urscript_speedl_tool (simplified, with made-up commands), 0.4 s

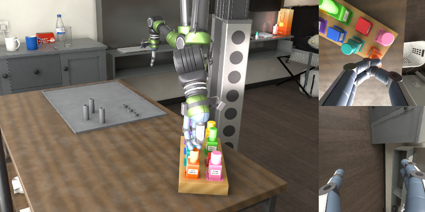R -66 497 2178, -33 78 54, -40 -63 66, 126, tips 0 -75 146, 12 74 147, -12 74 147. L 103 447 855, -2 100 5, 32 5 -95, 0, tips 0 -11 135, 12 10 136, -12 10 136. Base. Camera 574, 1 36 93, 100 -2 0

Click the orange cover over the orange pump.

right: speedl(in_tool([0.003, -0.001, -0.004, 0.00, 0.00, 0.00]), a=5)
right: rq_move(0)
right: set_thumb([0.000, 0.000, 0.000])
right: set_index([0.000, 0.000, 0.000])
right: set_middle([0.000, 0.000, 0.000])
left: speedl(in_tool([-0.004, 0.010, -0.042, 0.00, 0.00, 0.00]), a=5)
left: rq_move(255)
left: set_thumb([0.000, 0.036, 0.034])
left: set_index([0.000, -0.029, 0.024])
left: set_middle([0.000, -0.031, 0.024])
set_base([0.000, 0.000, 0.000])
